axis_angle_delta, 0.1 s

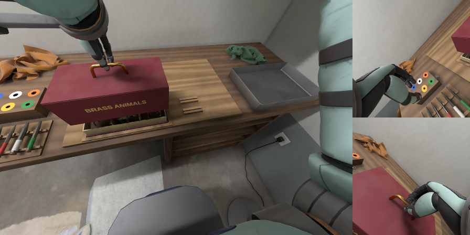R 485 70 222, 7 4 -100, 100 -1 7, 3, tips 13 34 104, 18 50 104, 4 50 107. L 472 411 244, 0 0 -100, -100 1 0, 23, tips 12 -22 105, 18 -57 106, 3 -57 106. Base. Camera 200 -19 397, 51 -18 -84, -24 -97 6

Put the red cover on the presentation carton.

right position: 0.0 0.0 -1.8; rotation: -0.81 0.56 -0.18 0.1; gripper: 0.0; thumb: 0.1 0.9 -0.4; index: -0.1 -0.5 -0.2; middle: 0.0 -0.4 -0.2
left position: 0.0 0.0 0.0; gripper: 2.3; thumb: 0.0 0.0 0.0; index: 0.0 0.0 0.0; middle: 0.0 0.0 0.0
base: 0.0 0.0 0.0
